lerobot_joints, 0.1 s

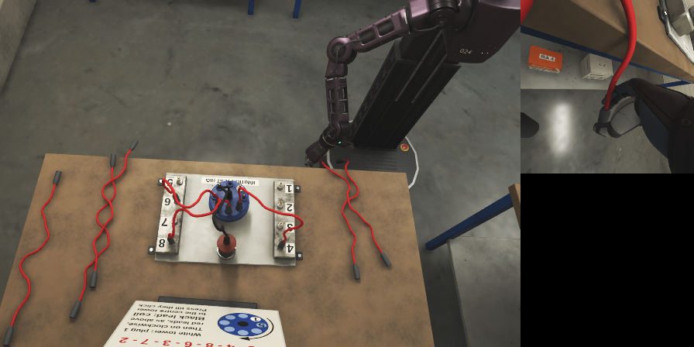R joints -2 56 -33 82 25 -55 69, 319 -432 738, -30 5 -95, 70 -67 -26, 34, tips 13 16 104, 20 63 106, 6 63 105, -8 33 56, -18 33 50. Torso joints 770. Base. Camera 1061 -721 2069, -44 5 -90, -5 100 8
{"j1.pos": -2.0, "j2.pos": 55.5, "j3.pos": -32.7, "j4.pos": 82.0, "j5.pos": 24.7, "j6.pos": -54.6, "j7.pos": 68.7, "grip.pos": 42, "thumb_x.pos": 12.5, "thumb_y.pos": 16.2, "thumb_z.pos": 104.5, "index_x.pos": 19.7, "index_y.pos": 62.7, "index_z.pos": 105.6, "middle_x.pos": 5.6, "middle_y.pos": 62.7, "middle_z.pos": 105.3, "ring_x.pos": -8.3, "ring_y.pos": 33.4, "ring_z.pos": 55.9, "little_x.pos": -18.2, "little_y.pos": 32.5, "little_z.pos": 50.1, "t1.pos": 770.1, "forward.pos": 0.0, "left.pos": 0.0, "turn_left.pos": 0.0}

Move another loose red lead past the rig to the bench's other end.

{"j1.pos": -2.0, "j2.pos": 55.5, "j3.pos": -32.7, "j4.pos": 81.8, "j5.pos": 24.8, "j6.pos": -54.4, "j7.pos": 68.5, "grip.pos": 17, "thumb_x.pos": 14.5, "thumb_y.pos": 33.2, "thumb_z.pos": 104.5, "index_x.pos": 18.7, "index_y.pos": 54.7, "index_z.pos": 106.7, "middle_x.pos": 2.6, "middle_y.pos": 54.7, "middle_z.pos": 107.3, "ring_x.pos": -8.4, "ring_y.pos": 33.9, "ring_z.pos": 55.5, "little_x.pos": -18.0, "little_y.pos": 32.5, "little_z.pos": 50.2, "t1.pos": 770.1, "forward.pos": 0.0, "left.pos": 0.1, "turn_left.pos": 0.0}
